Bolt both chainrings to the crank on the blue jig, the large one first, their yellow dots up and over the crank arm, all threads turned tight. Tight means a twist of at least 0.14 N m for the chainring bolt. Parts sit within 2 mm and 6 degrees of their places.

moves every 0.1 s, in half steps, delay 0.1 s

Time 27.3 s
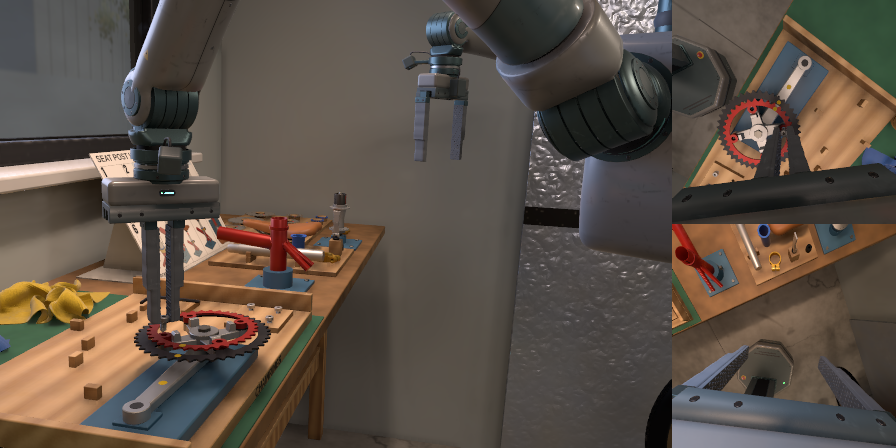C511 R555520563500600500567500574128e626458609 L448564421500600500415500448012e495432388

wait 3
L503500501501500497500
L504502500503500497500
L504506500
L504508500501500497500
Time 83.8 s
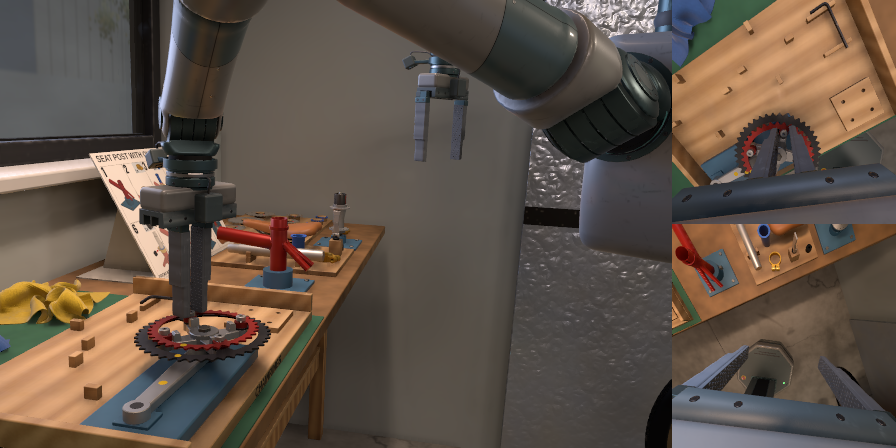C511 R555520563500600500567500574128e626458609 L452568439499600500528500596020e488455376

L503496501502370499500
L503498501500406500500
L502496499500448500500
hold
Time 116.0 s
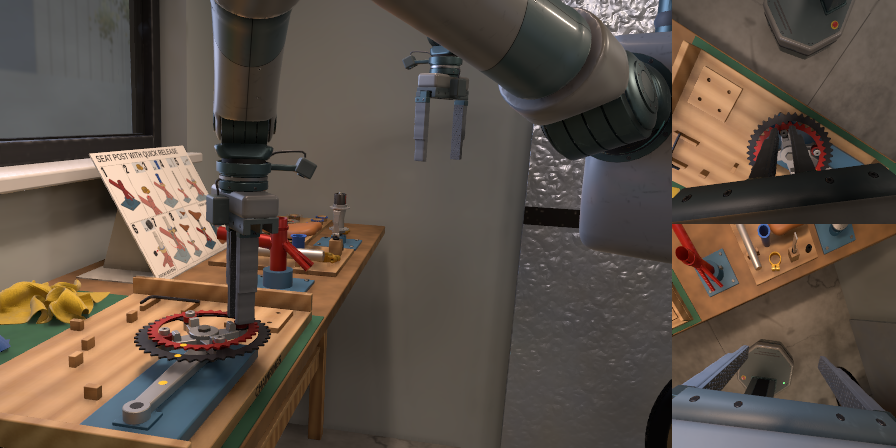C511 R555520563500600500567500574128e626458609 L470568436499600500566500425020e493455367

L502496499502360499500
L502496499500362500500e498476519
L502498499500362500500
L502498499500362500500
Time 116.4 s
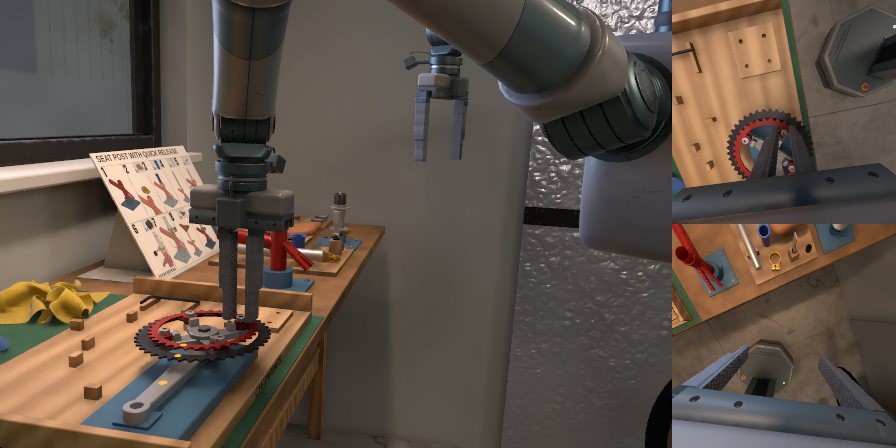C511 R555520562500600500567500574128e626458609 L470568436500600500600500495020e493451370

L504498500500362500500e498474525
L504498498500362500500
L504498498501362502500
L503496501503360501500e499472527
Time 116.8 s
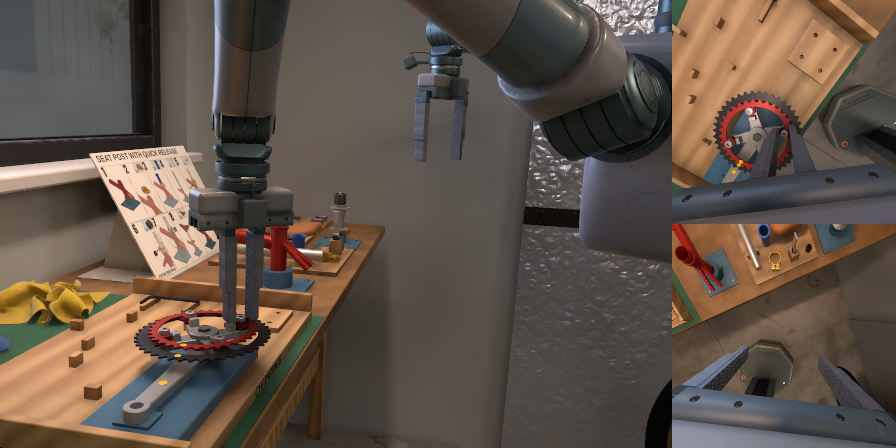C511 R555520563500600500567500574128e626458609 L470568436499600500566501575020e493447373

L503496501503360501500
L504498500502360499500
L504498498500362500500e498468538
L502498499500362500500
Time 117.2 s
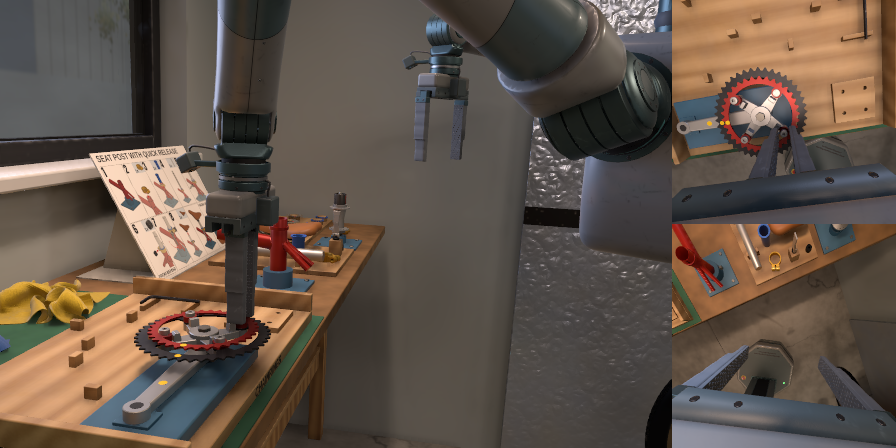C511 R555520563500600500567500574128e626458609 L470568436499600500502500600020e494442378

L502496499500370500500e500466542
L503496501502406499500
L502498499502448499500
L503498501
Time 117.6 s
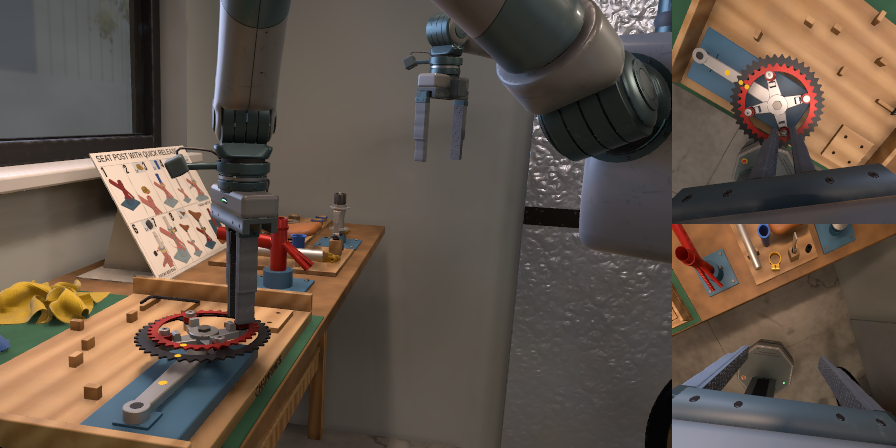C511 R555520563500600500567500574128e626458609 L470568436500600500445500584020e494437383

L502498499500496500480
hold
hold
hold
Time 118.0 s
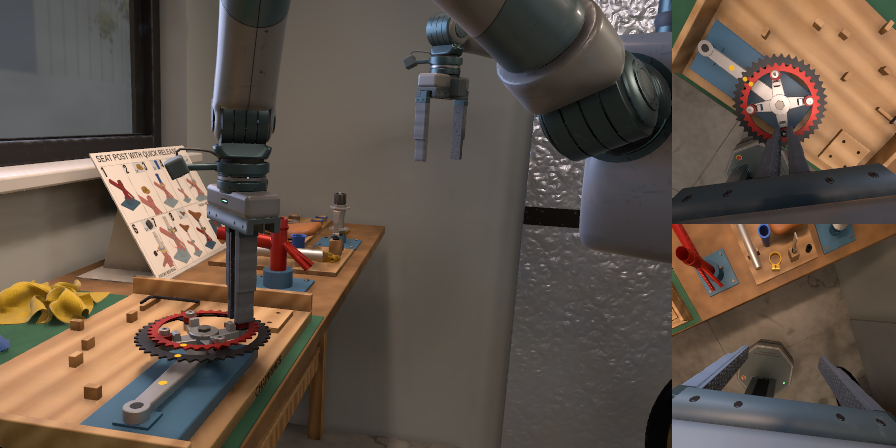C511 R555520563500600500567500574128e626458609 L470568436500600500444500583010e494437383

hold
L503498501501500502500
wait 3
L503498501500544500500
L503498501500588500500e496524478
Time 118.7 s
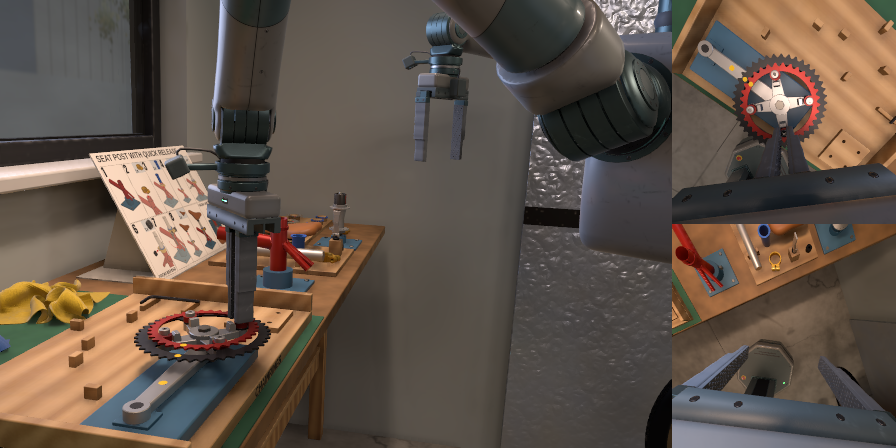C511 R555520563500600500567500574128e626458609 L470568436500600500444500583010e494438383

L503498501500624500500
L503498501500636500500
L503498501500640500500
L503498501500640500500e495534471
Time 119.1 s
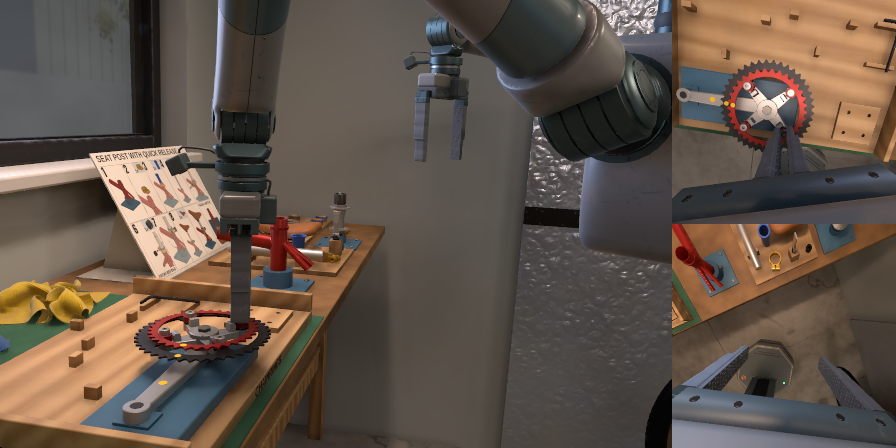C511 R555520563500600500567500574128e626458609 L470568436500600500518500598010e494443376

L503498501500640500500
L503498501498640501500
L502498499499638503500
L502498499501638502500e497524484
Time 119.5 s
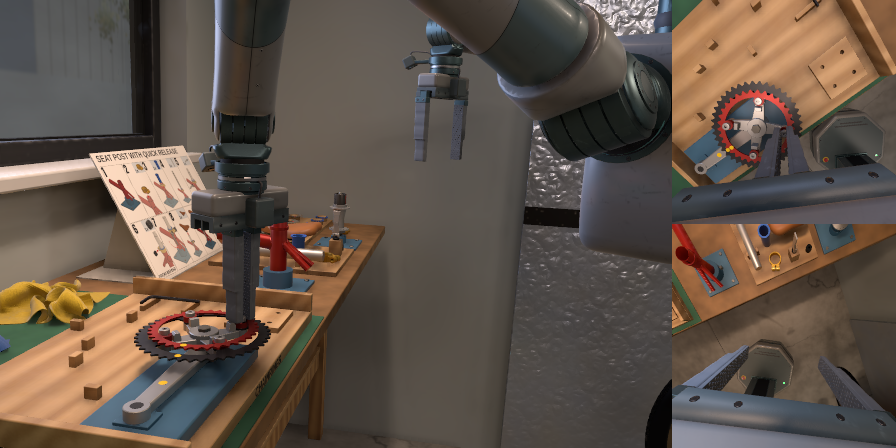C511 R555520563500600500567500574128e626458609 L470568436500600500578500563010e493449372

L502498499500640500500
L502496499498640501500
L502496499498640501500
L502496499499640503500
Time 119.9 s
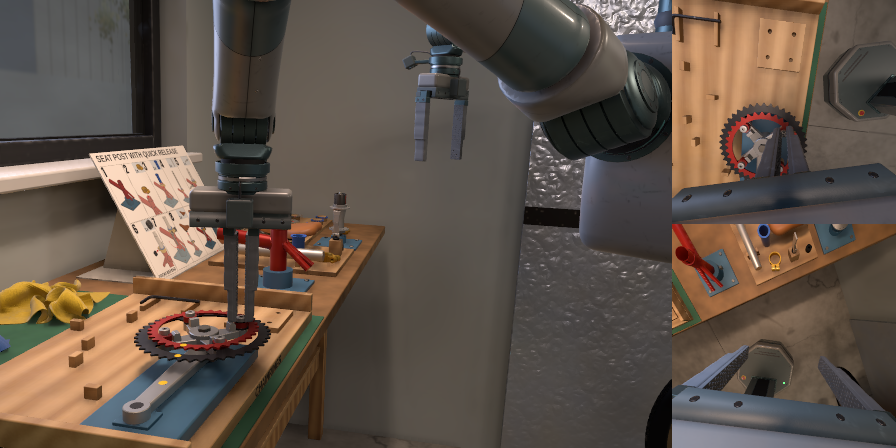C511 R555520563500600500567500574128e626458609 L470568436500600500599500488010e493452369

L502496499499640503500
L502496499501640502500
L502496499501640502500
L500496500499638503500
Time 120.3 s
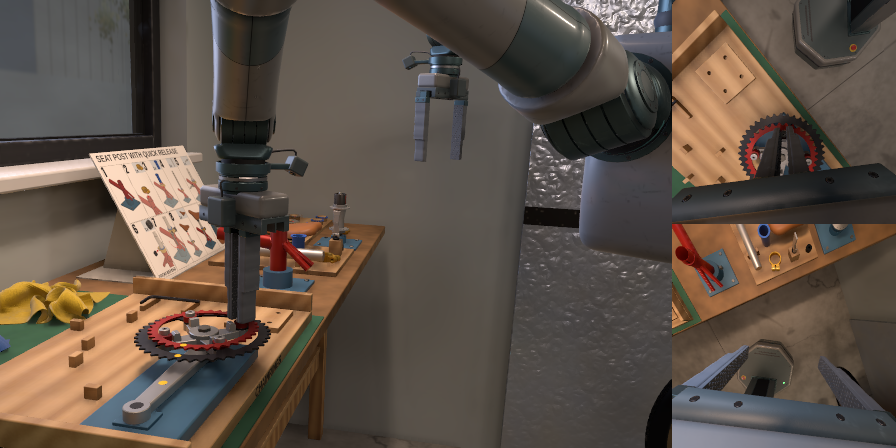C511 R555520563500600500567500574128e626458609 L470568436500600500552500414010e493457366

L500496500499638503500e497508499
L500496500499640503500
L500496500498640501500
L500496500500640500500
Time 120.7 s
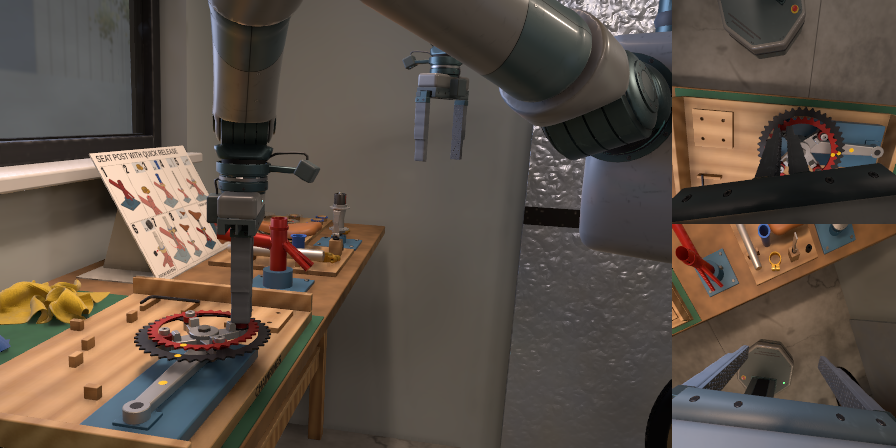C511 R555520563500600500567500574128e626458609 L470568436500600500484500401010e493459365

L500496500500640500500
L500496500501632502510
L500496500501594502500
L503496501501552502500
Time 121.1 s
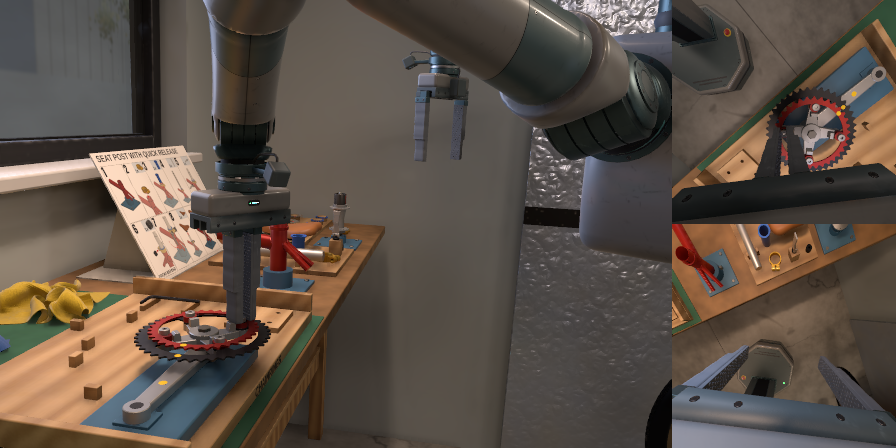C511 R555520563500600500567500574128e626458609 L470568436500600500419500441020e493461363

L504498500
L504498500500498500500
L504498498500456500500
L502498499500412500500
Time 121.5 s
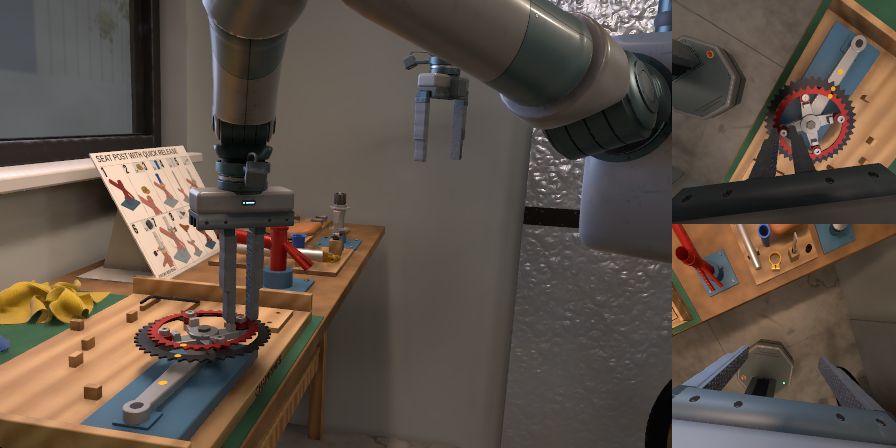C511 R555520563500600500567500574128e626458609 L470568436499600500413500451020e493462363

L502498499500380500500
L503498501500366500500e495480518
L504496500500362500500
L503496501500362500500
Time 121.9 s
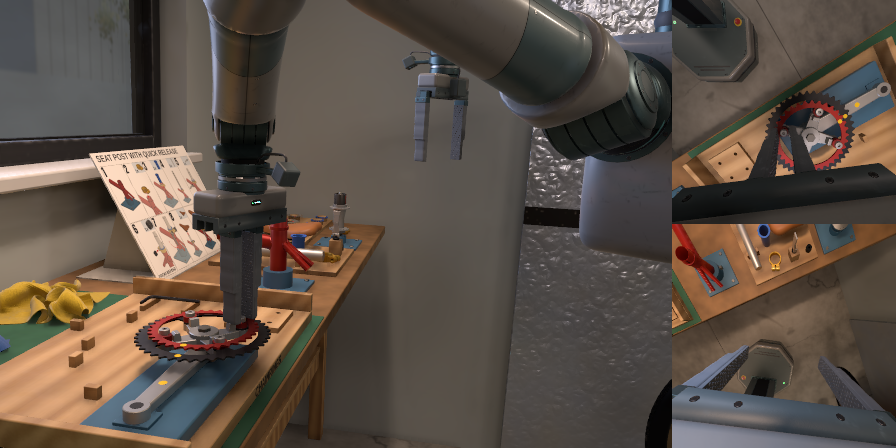C511 R555520563500600500567500574128e626458609 L470568436500600500461500408020e493459365

L504496498500362500500
L502498499503362501500
L502498499503360501500e500480513
L502498499501360502500
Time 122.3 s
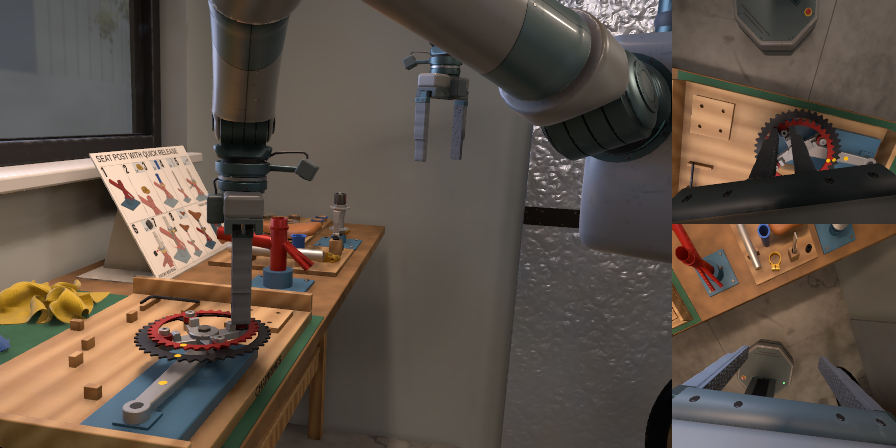C511 R555520563500600500567500574128e626458609 L470568436500600500539500408020e493457366

L502496499500360500500
L504496500500362500500
L504496500502362499500
L504498500502362499500
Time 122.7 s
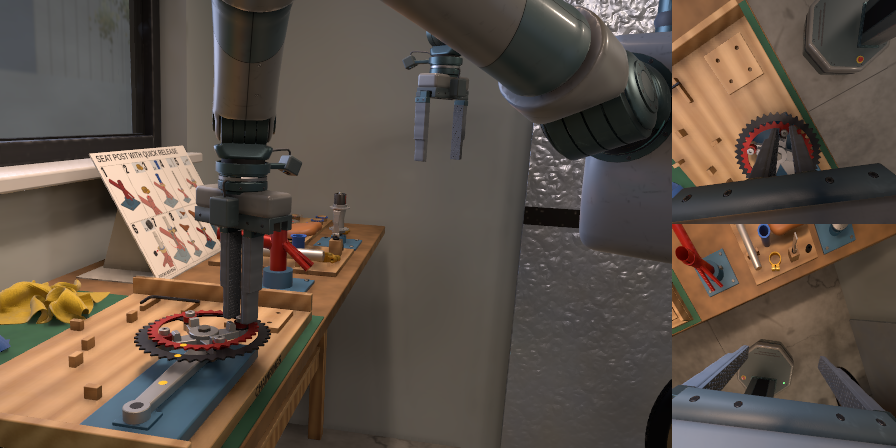C511 R555520563500600500567500574128e626458609 L470568436499600500593501464020e493453369

L502498499502362499500e498476523
L502498499500362500500
L502496499500360500500
L503496501500360500500
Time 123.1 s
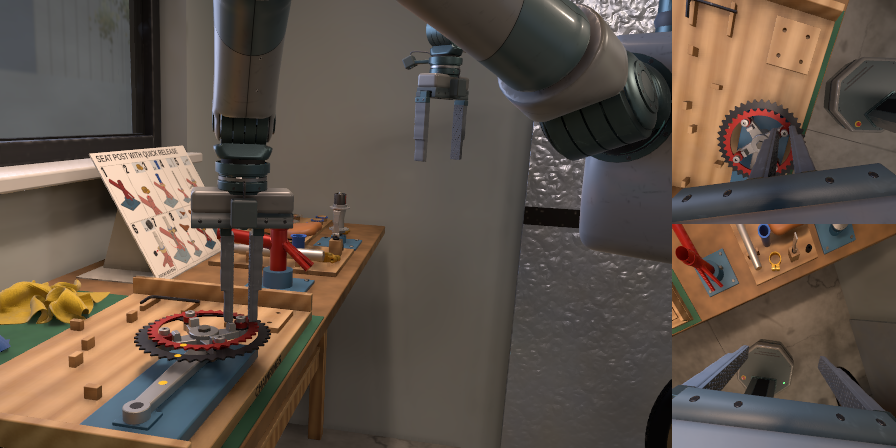C511 R555520562500600500567500574128e626458609 L470568436499600500591500541020e493448372

L503496501500360500500
L502498499502362499500
L504498498502362499500e499470531
L504498498502368499500
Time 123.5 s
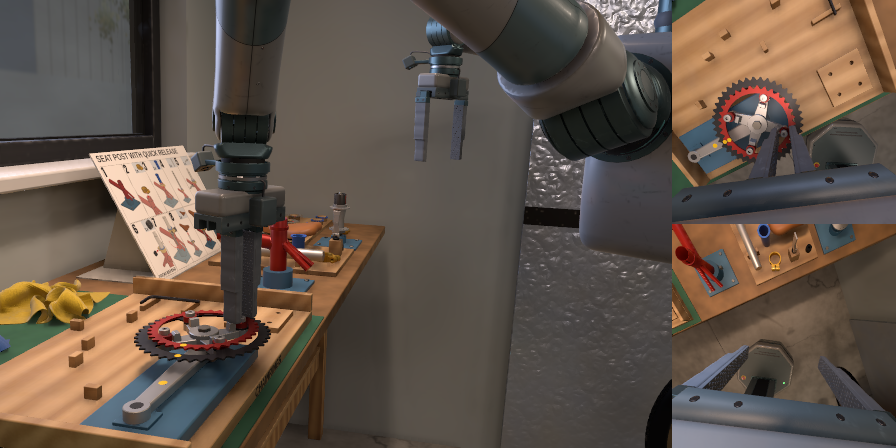C511 R555520563500600500567500574128e626458609 L470568436500600500533500594020e494444375

L503496501500406500500
L504498500500448500500
hold
L502498499501496502480
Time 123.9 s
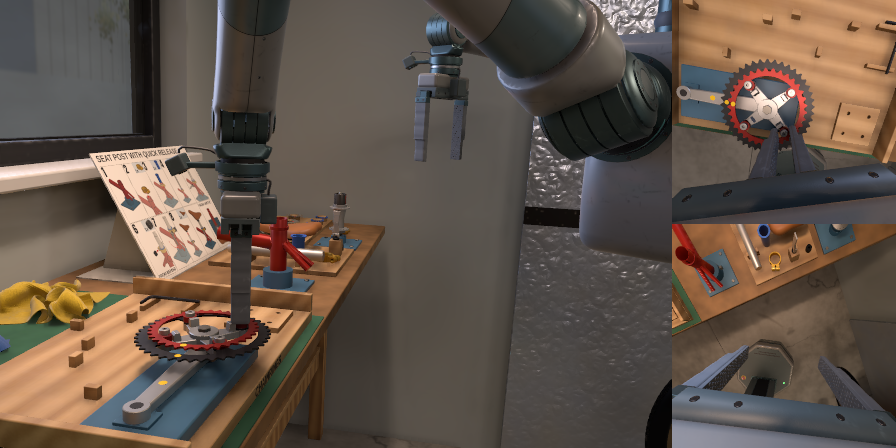C511 R555520563500600500567500574128e626458609 L470568436500600500483500599020e494441379

hold
hold
hold
L502496499500500500500
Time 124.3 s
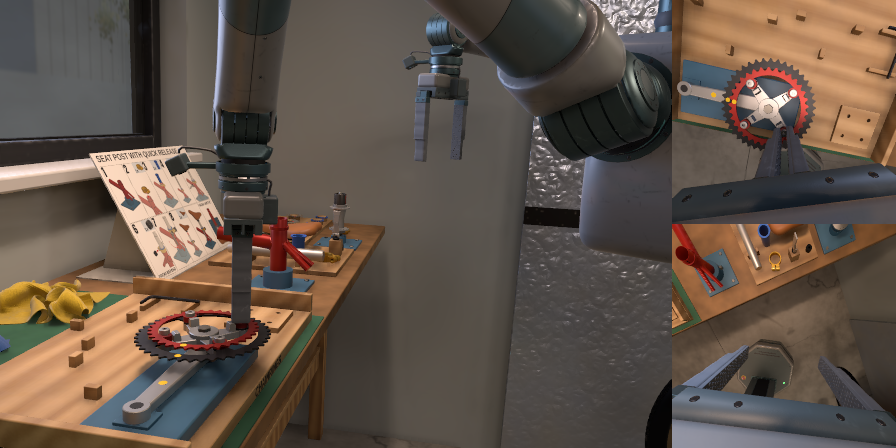C511 R555520563500600500567500574128e626458609 L470568436500600500482500598010e494441379

hold
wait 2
L503496501500546500500
L503496501500590500500
L503496501500624500500
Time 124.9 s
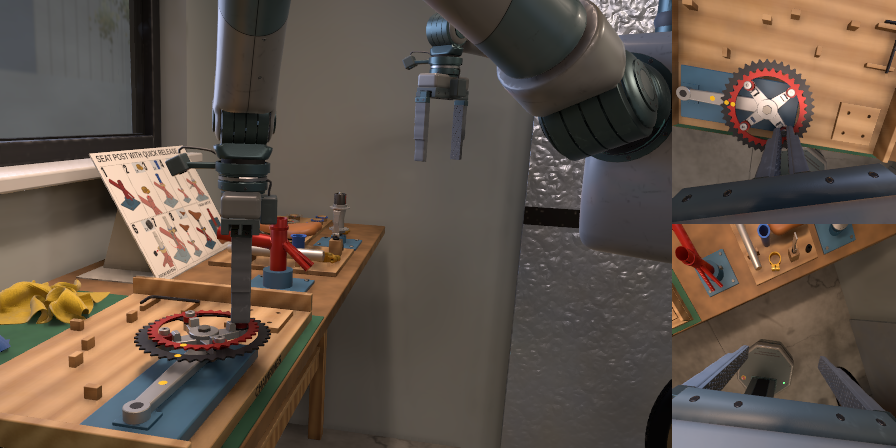C511 R555520563500600500567500574128e626458609 L470568436500600500503500600010e494443377

L502496499498636501500e496530478
L502496499499640503500
L502496499499640503500
L502496499498640501500e495526485
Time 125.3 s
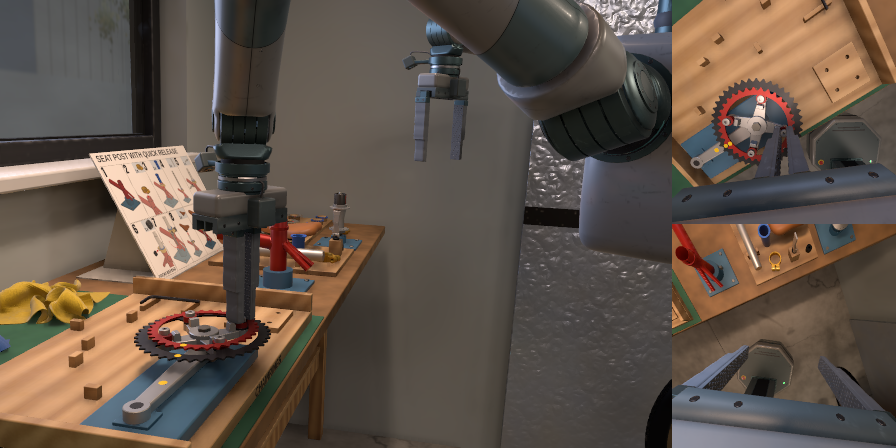C511 R555520563500600500567500574128e626458609 L470568436500600500573500569010e494448372

L502496499498640501500
L502496499498640501500
L502496499500640500500e497520488
L502496499500640500500
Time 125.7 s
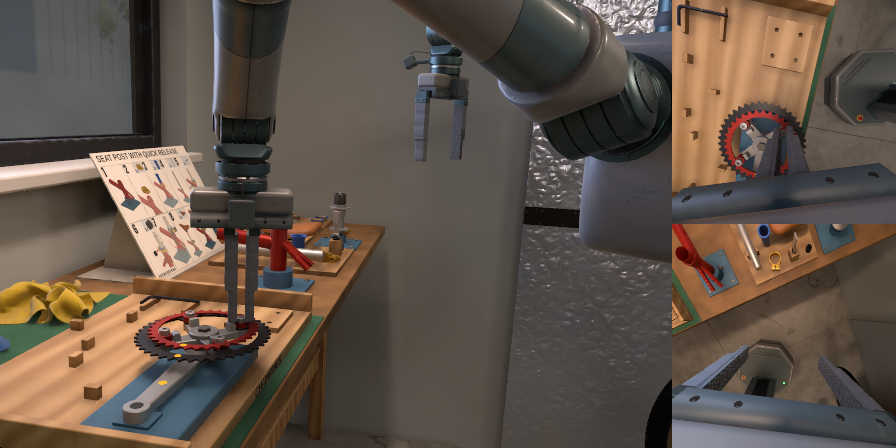C511 R555520563500600500567500574128e626458609 L470568436500600500599500485010e493452369

L502496499498640501500
L502496499499640503500
L502496499499640503500
L502496499501640502500
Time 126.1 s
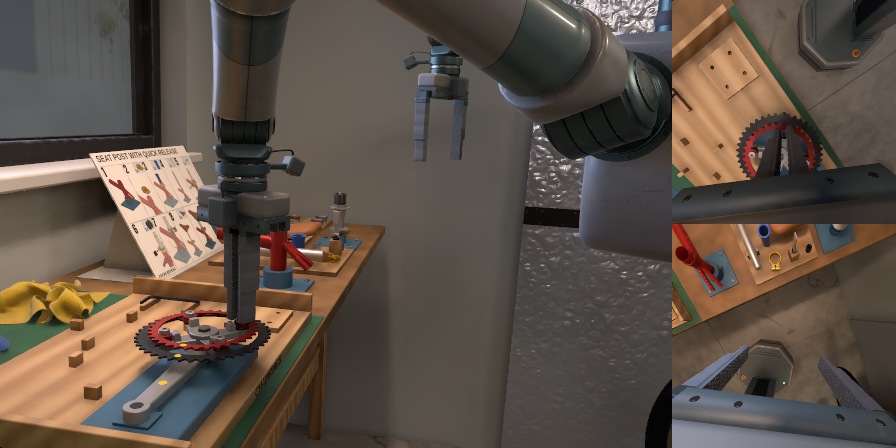C511 R555520563500600500567500574128e626458609 L470568436500600500557500418010e493456367

L502496499500640500500
L502496499500642500500
L502496499498640501500
L502496499499630503500e499506498
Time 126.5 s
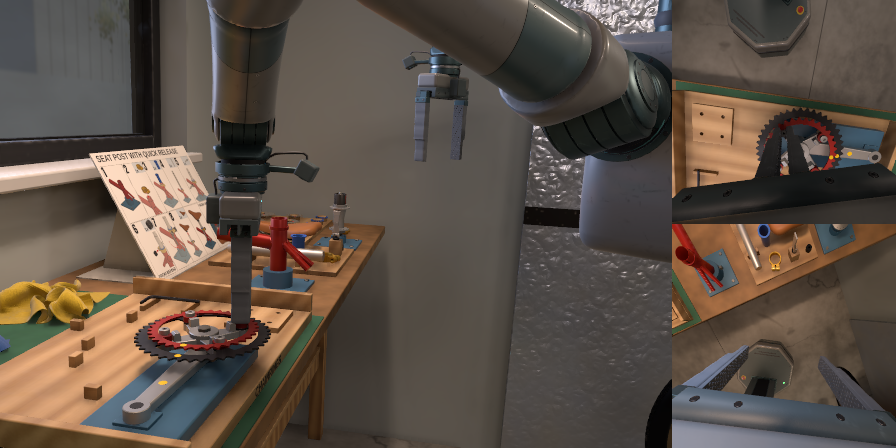C511 R555520563500600500567500574128e626458609 L470568436500600500490500400010e493459365

L502496499499618503500
L502496499500598500500
L502496499500578500500
L502496499500550500500
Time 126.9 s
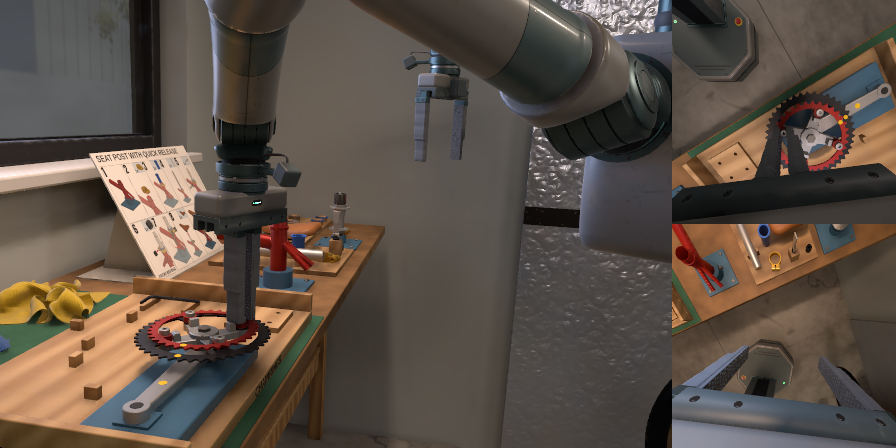C511 R555520563500600500567500574128e626458609 L470568436500600500436500423010e493460364

hold
hold
hold
hold
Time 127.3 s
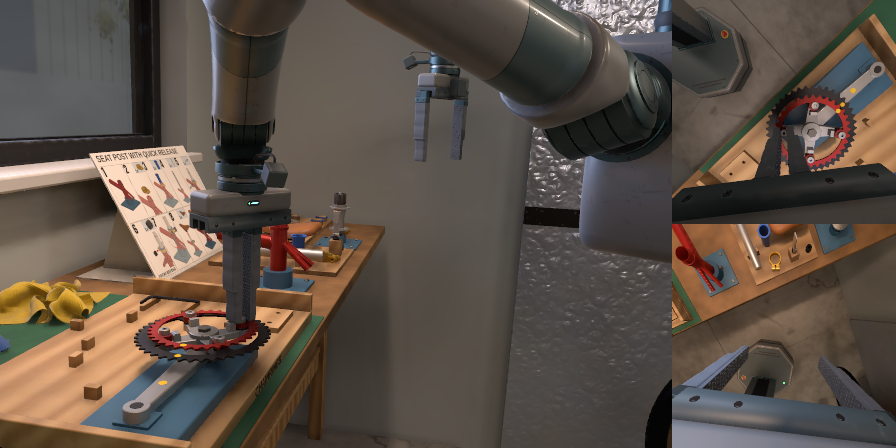C511 R555520563500600500567500574128e626458609 L470568436500600500428500430011e493461364

L502496499500502500512
hold
hold
hold
L504498500498496501500
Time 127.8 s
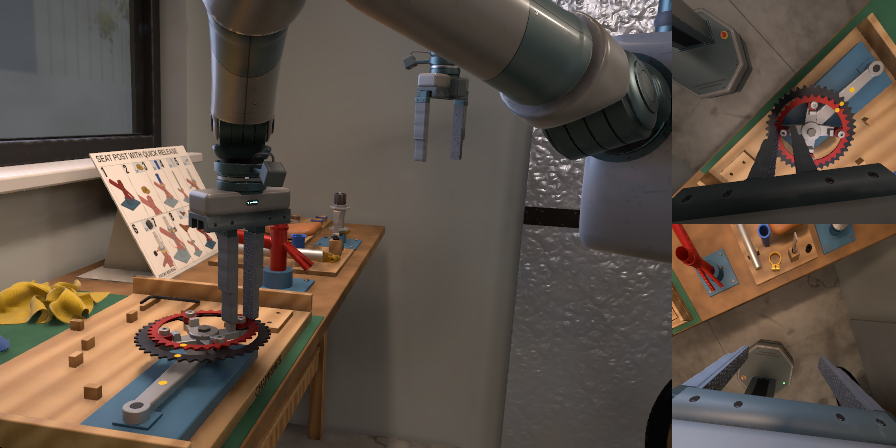C511 R555520562500600500567500574128e626458609 L470568436500600500428500431023e493461364

L503494501501476502500
L503492501501448502500
L502488499500412500500
L504484498500382500500
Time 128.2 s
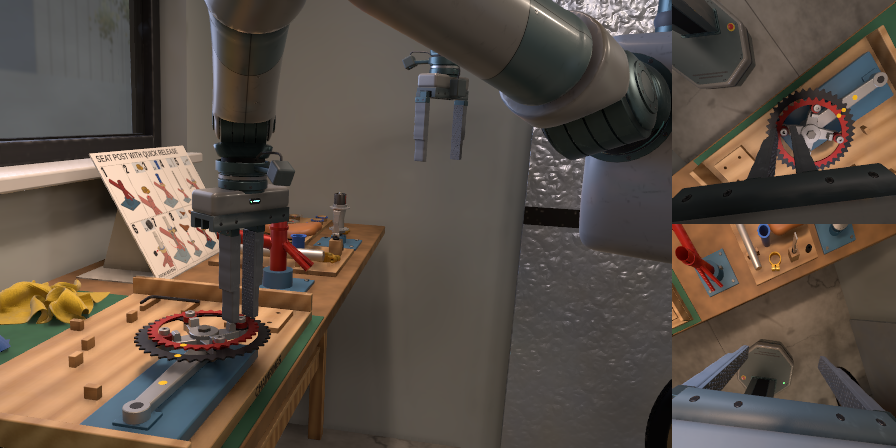C511 R555520563500600500567500574128e626458609 L470567436499600500446500416023e494460364

L502482499500362500500
L502482499500354500500
L497484495502350499500e504472514
L489488490500350500500
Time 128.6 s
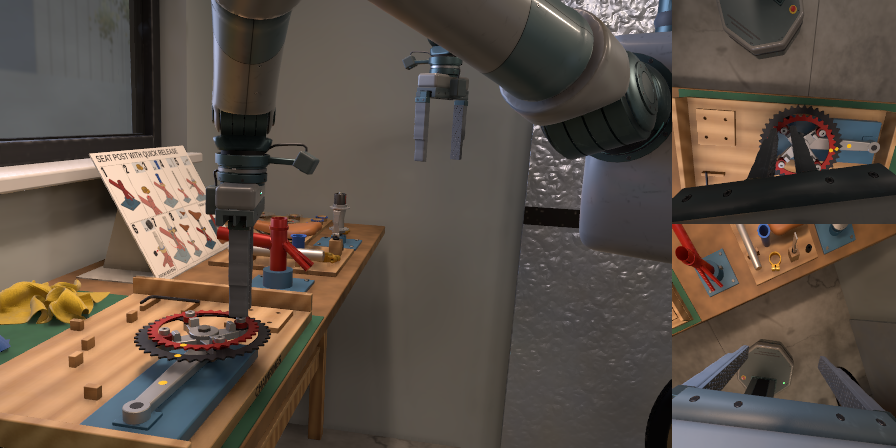C511 R555520563500600500567500574128e626458609 L470565436500600500524500403023e494456365

L482492484500350500500
L476496482500350500500
L473496480501350502500
L472496478501350502500e502474514
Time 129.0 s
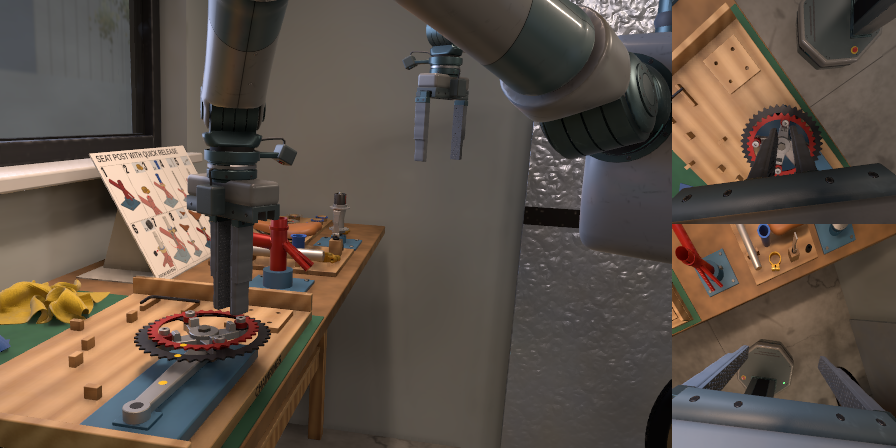C511 R555520563500600500567500574128e626458609 L466564433500600500590500456023e495452366

L473496480501352502500e502470519
L475496479500352500500e500468524
L473496480500352500500e499470527
L473498480502350499500e498468529
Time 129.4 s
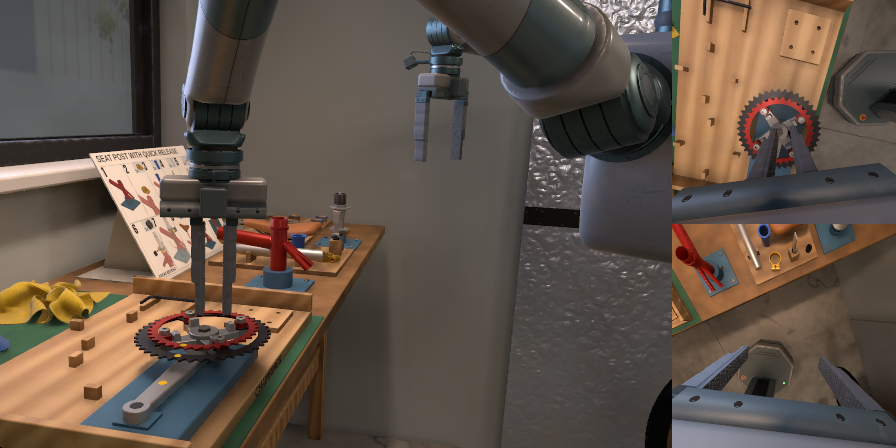C511 R555520563500600500567500574128e626458609 L461564430499600500592501539023e496447369

L472498478500350500500e498466534
L472496478500350500500e496464539
L473496480500350500500e495464542
L471496480501352502500e495464546
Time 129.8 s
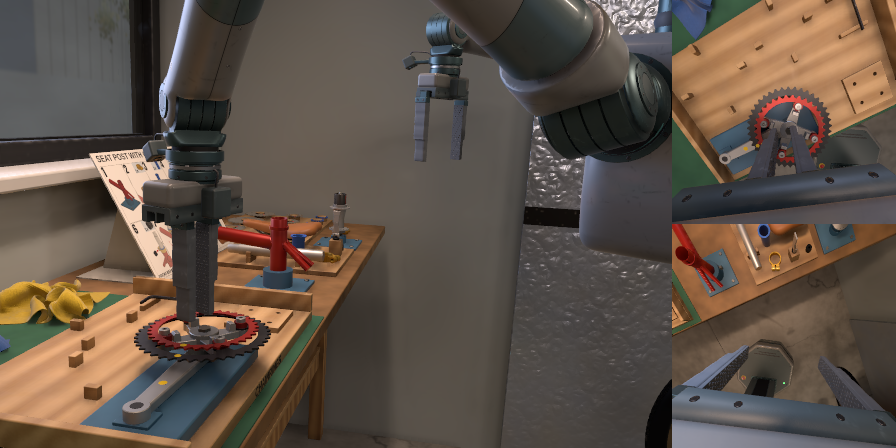C511 R555520563500600500567500574128e626458609 L456564426500600500530500595023e496441375

L473498480501352502500e495466551
L473498480501352502500e493466556
L476498480500350500500e492466563
L479498483500350500500e491466570
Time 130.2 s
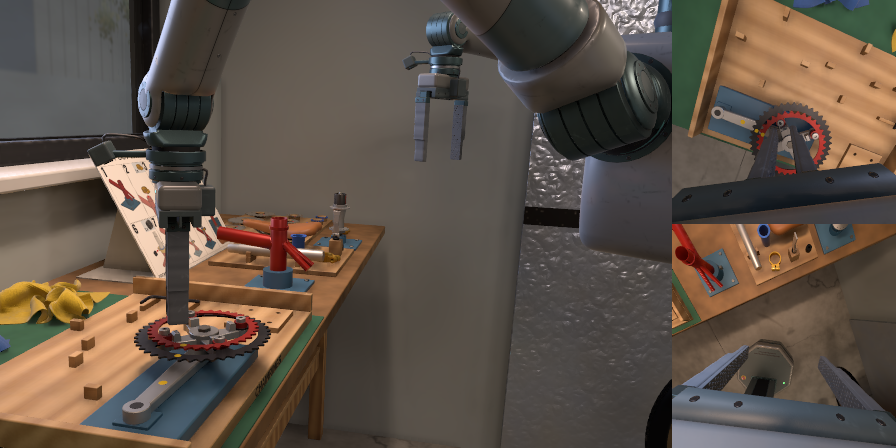C511 R555520563500600500567500574128e626458609 L451564423500600500447500585023e495435383

L488502488500350500500e491468577
L493504494501352502500e489470582
L499506498501352502500e489474586
L502506499501356502500
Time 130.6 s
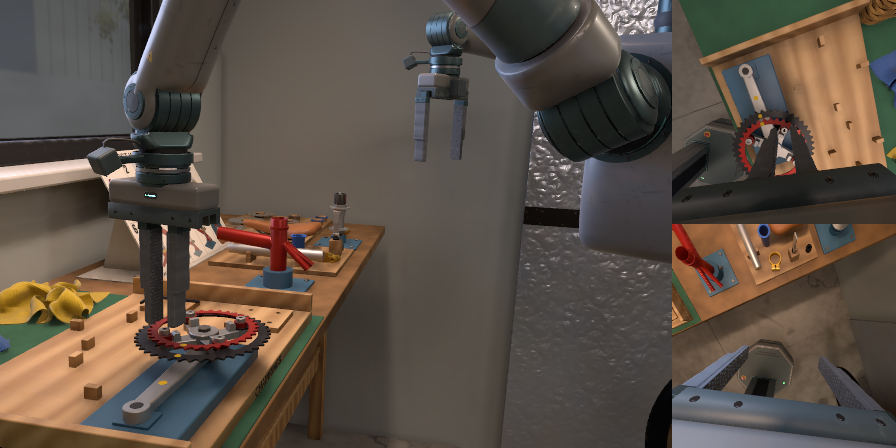C511 R555520563500600500567500574128e626458609 L449565421500600500401500515023e494429396

L502504499501376502500e491490553
L502504499501402502500e493502519
L502504499500440500500
L502506499500470500500e493514490
